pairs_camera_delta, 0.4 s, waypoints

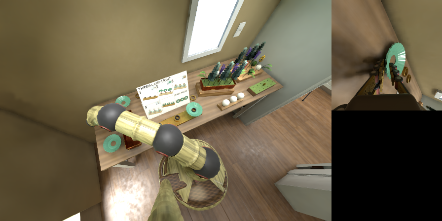R -419 -26 991, 22 -34 91, 20 -90 -38, 15. Base. Camera 890, 1 -48 -88

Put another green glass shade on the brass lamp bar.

position x=+0 y=-1 z=+0 rotation rx=+0.0 ry=-0.1 rz=-0.1 grip=-15 | base forward=+0 left=+0 turn_left=+0.0
